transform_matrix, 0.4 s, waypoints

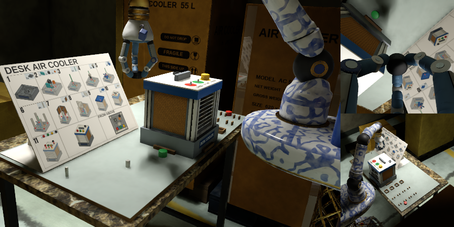R 502 286 262, 1 1 -100, 96 26 1, 28, tips 0 -22 146, 19 11 146, -19 11 146. Base. Camera -36 998 437, 48 -82 -32, -85 -52 6
matrix: -0.265 0.964 0.007 0.502 0.964 0.265 0.007 0.286 0.005 0.009 -1.000 0.262; gripper: 0.028; thumb: 0.000 -0.022 0.146; index: 0.019 0.011 0.146; middle: -0.019 0.011 0.146
base: 0.000 0.000 0.000

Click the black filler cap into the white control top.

matrix: -0.263 0.965 -0.001 0.485 0.965 0.263 0.000 0.160 0.000 -0.001 -1.000 0.271; gripper: 0.014; thumb: 0.000 -0.012 0.142; index: 0.006 0.003 0.139; middle: -0.005 0.003 0.139
